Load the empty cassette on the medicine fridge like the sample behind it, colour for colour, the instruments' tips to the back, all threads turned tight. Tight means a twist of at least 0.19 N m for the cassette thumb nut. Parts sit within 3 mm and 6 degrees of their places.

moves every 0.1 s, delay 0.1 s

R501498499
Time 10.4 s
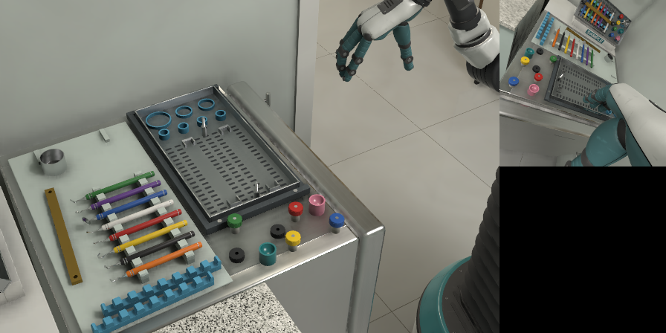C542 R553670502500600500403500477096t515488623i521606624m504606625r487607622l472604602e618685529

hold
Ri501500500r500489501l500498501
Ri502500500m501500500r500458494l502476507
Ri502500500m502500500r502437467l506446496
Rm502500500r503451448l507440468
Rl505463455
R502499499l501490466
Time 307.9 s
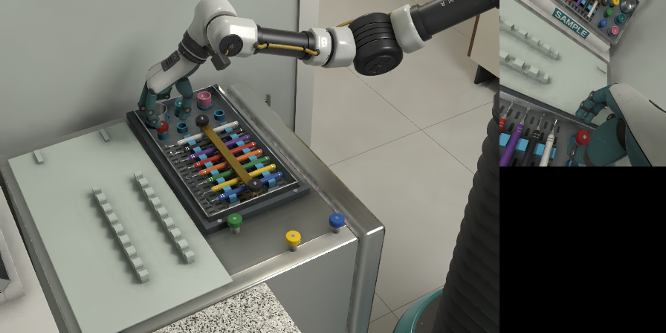C542 R459708513497600500406497466037t515521625i523573625m506573626r490540566l479539559e561681535

R540498452500486499500
R540498450500486499500
R540498451500486499500
R539498451500486499500
R540499451500485499500
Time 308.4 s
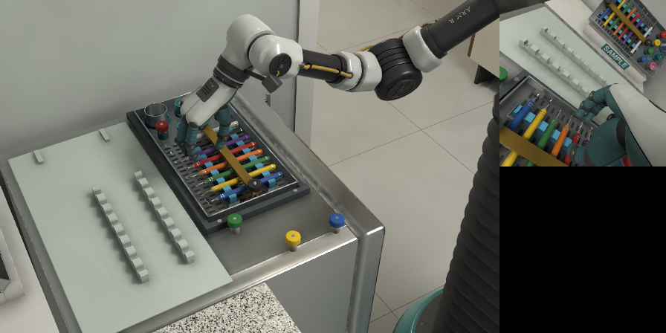C542 R480707488498600500418498443037t515521625i523573625m506573626r490540566l479539559e570692526

R540498451500485499500
R540499451500486499500
R539498452500486499500
R538498453500486499500
R535498456500487500500
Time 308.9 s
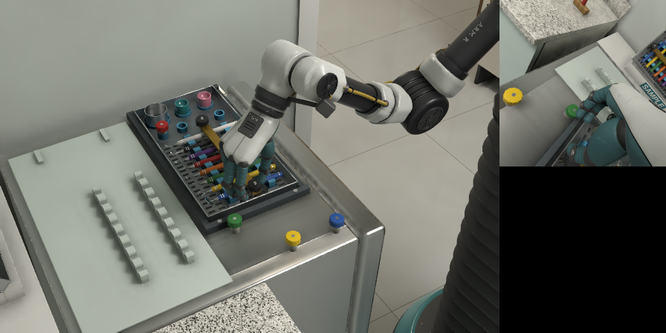C542 R501707463499600500435500424037t515521625i523573625m506573626r490540566l479539559e580698507

R530499463500490500500
R525499471500492499500
R517502481500494499500
R509506491500497500500
R504505497
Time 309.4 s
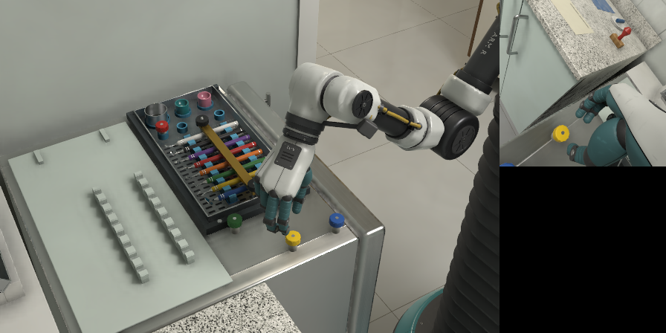C542 R513708447500600500448500415037t515521625i523573625m506573626r490540566l479539559e588698495

R502501499
hold
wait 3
R500499500
hold
hold
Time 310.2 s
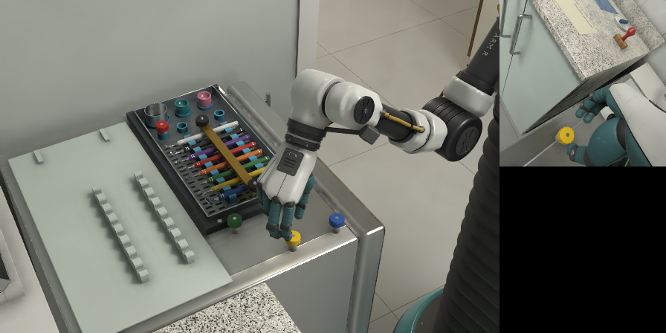C542 R514710447500600500448500415037t515521625i523573625m506573626r490540566l479539559e588699495

hold
R503503499
R504509499
R504514500500499500500
R503515500t500506500i500495500m500494500
R502513500
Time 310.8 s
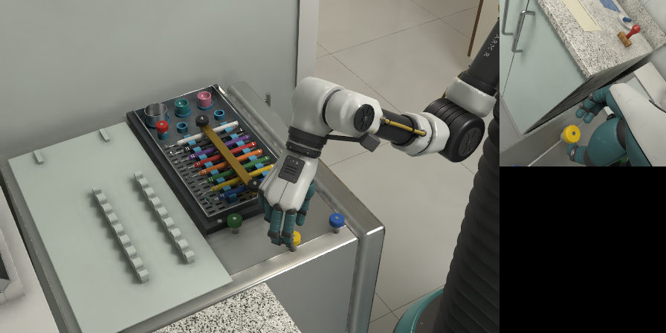C542 R514716447500600500449500414035t515522625i523572625m506572626r490540566l479539559e590700497

R501509499t500506500i500495500m500494500
R501505499t500505500i500495500m500494500
Rt500505500i500495500m500494500
Rt500505500i500495500m500494500
Rt500500499i500497500m500500499
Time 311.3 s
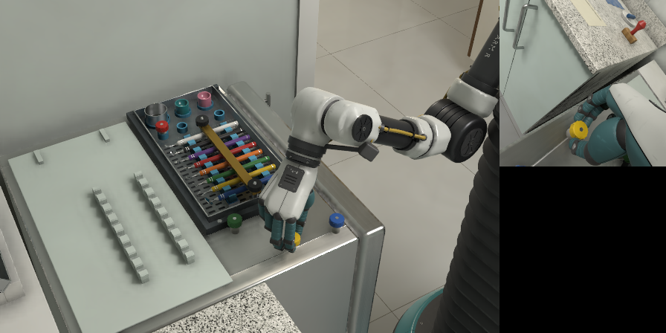C542 R514719447500600500449500414020t515528625i524564626m507563626r490540566l479539559e591701497

Rt501508498i500497499m500496498r500500499
Rt501516495i499494498m499493497r500500497l500500497
R501497500
R501489500r500500497
R501480500i499493498m500492497r500500497l501501498
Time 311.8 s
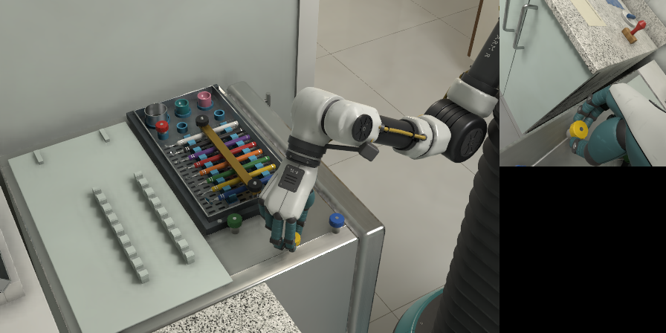C542 R514717447500600500449500414018t515530624i524564625m506563625r490540563l479540557e591701497

R501473500l501501498
R500469502500501500500r500500497l501501498
R496471509500502500500l500500498
R490476518500503500500r500501497l500500498
R482486530500505500500
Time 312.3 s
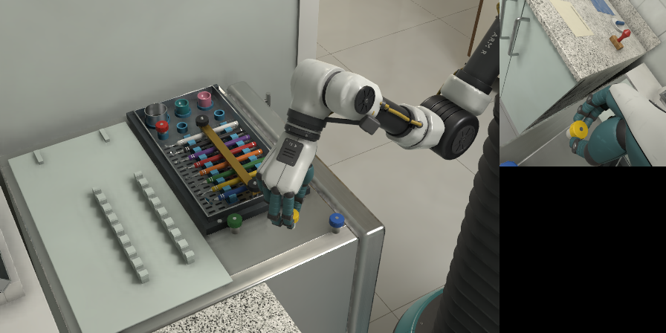C542 R512704451500600500446500416018t515530624i524564625m506563625r490541559l479541553e585698498

R475493540500507500500r500501498l500501498
R470498547500509500500
R468499550500510500500
R468498551500509500500r500501499
R469498552500509501500
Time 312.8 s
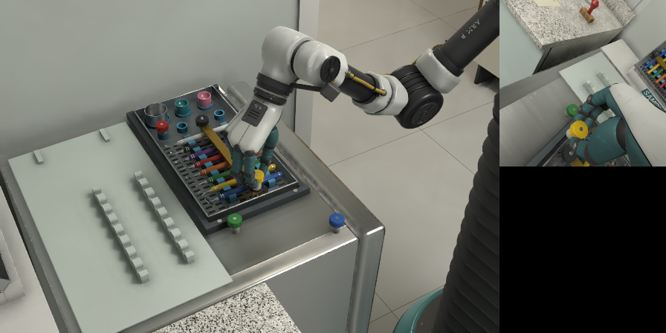C542 R496703475500600500434500425018t515530624i524564625m506563625r490542557l478542551e573694522

R468498553500510501500
R468499553500510500500
R468498551500510501500t501515496i499492498r499501499
R467497552500510501500t501517495i499491497m500491496
R468497552500509501500t502519494m500490496
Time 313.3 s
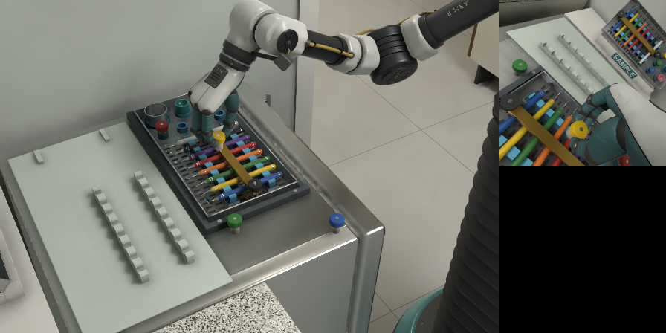C542 R478703503500600500422500438018t515530624i524563625m506563625r490543556l478542551e565685543

R468498552500509501500t502520494i498490497
R470498549500509501500
R472500546500509501500
R479509534501507501500
R488519521501504500500
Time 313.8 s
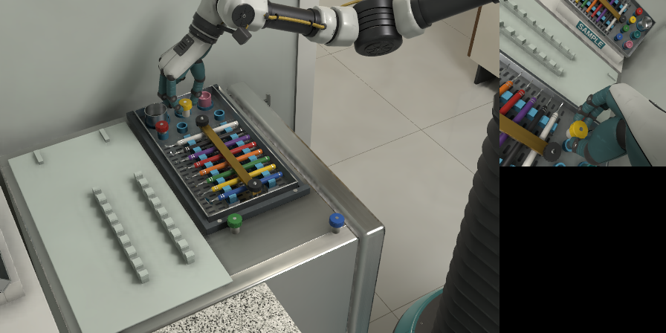C542 R461705527499600499413499451018t515530624i524563625m507563625r490543556l478542551e559674548

R496522508
R500517501
R502509499
R502501500500500501500
hold
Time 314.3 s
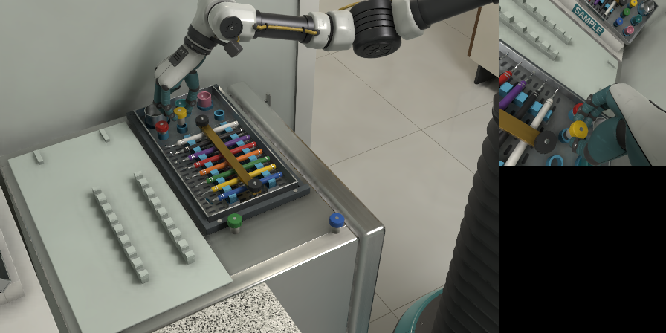C542 R460713530500600500413499452018t515530624i524563625m507563625r490543556l478542551e560675547

hold
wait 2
R503499499
R503499499500501501500
R503499499
hold
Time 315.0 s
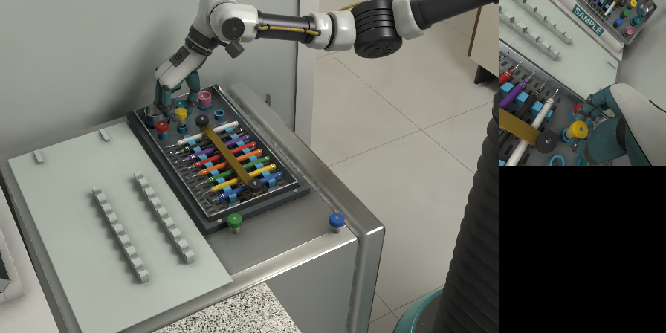C542 R460713529498600500412498452018t515530624i524563625m507563625r490543556l478542551e561676548

hold
hold
R502498500499499500500
R502499501
hold
hold
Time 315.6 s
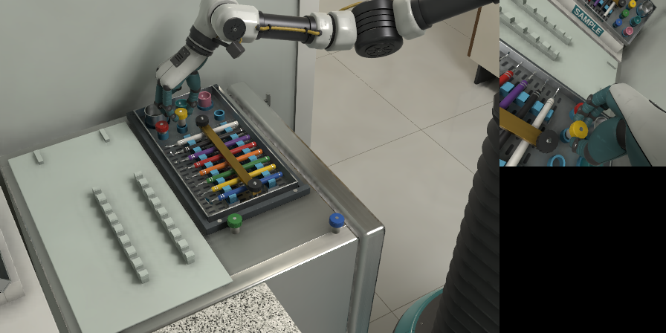C542 R460713530499600499413498452018t515530624i524563625m507563625r490543556l478542551e561676548

hold
R502501499500500501500
R502505499
hold
R501500500
hold
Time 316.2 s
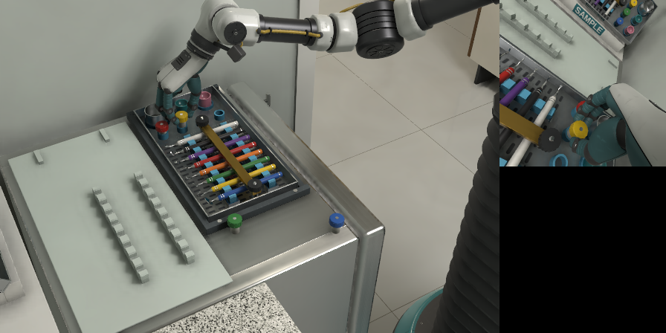C542 R460715530498600499413497452018t515530624i524563625m507563625r490543556l478542551e561677548

hold
R502500500
R502503500
R502504499501500500500
Rt502515495i499492497m499493497
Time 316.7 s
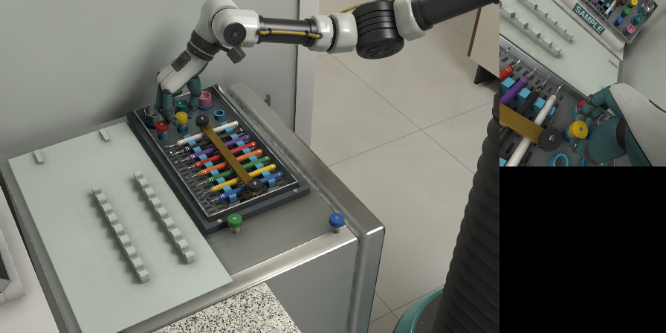C542 R460717530498600499413498452018t515530624i524563625m507563625r490543556l478542551e561677548

R502499499t501505499i500497499m500498499
Rt500499500i500501500m500501500
Rt500497500i500503500m500503500
Rt500496500i500505500m500505500
Rt500495500i500506500m500508500r500498504l500499502
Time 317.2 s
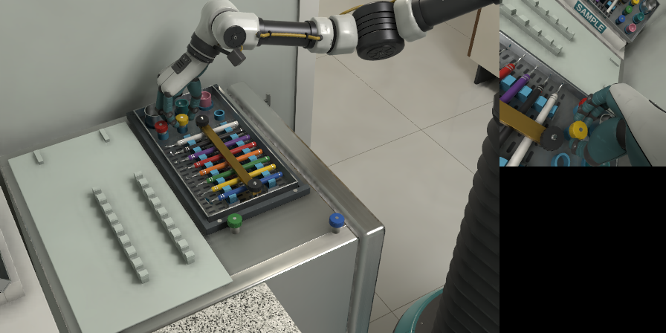C542 R460717530498600499413498452022t515527625i524566625m506564625r490543556l478542551e561677547

Rt500497500i500503500m500508500r500499504l501498505
Rm500508501r500498507l500499504
Rm501508501
Rm501508501r500501503l500500502
R501496498r500500502
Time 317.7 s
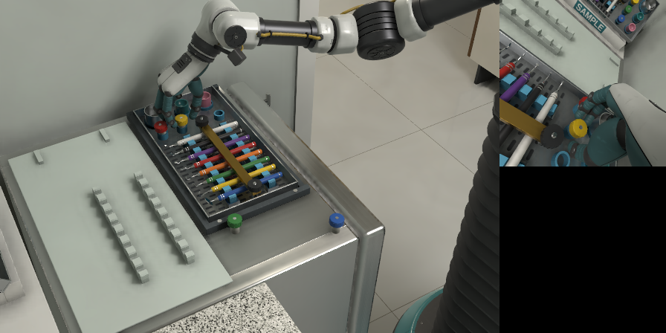C542 R460717530498600500412498452030t515524625i524570625m506568624r490540563l478540556e561677548

R501489498m501507502r500500502
R501481497t500497500i500503500m501510502l500500502
R503476493m500504501r500500501
R507475485m499498500r500500501l501500501
R513484471l501500501
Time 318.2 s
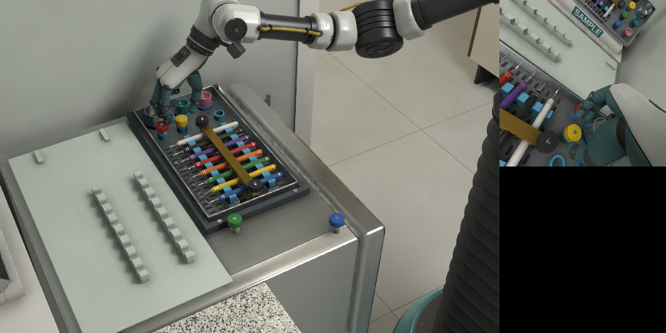C542 R461710528498600500413498452038t515521624i524572625m507577626r490541565l478540559e561677548

R518493457m500496499
R521498447500500499500l500499501
R522498443
R522498441
R522498442
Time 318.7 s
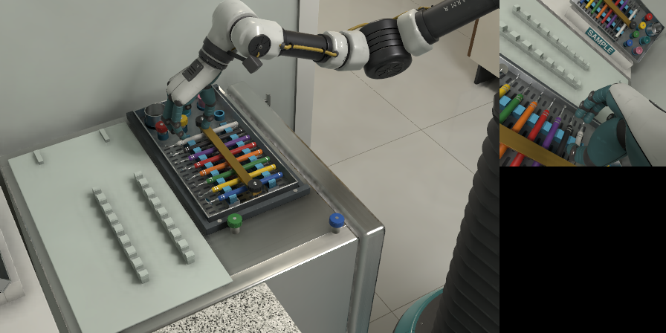C542 R470708503498600500412498452037t515521624i524573625m507573625r490540566l478539560e565686534

R523498442500500499500
R523498443
R522498442
R522498443
R519498450
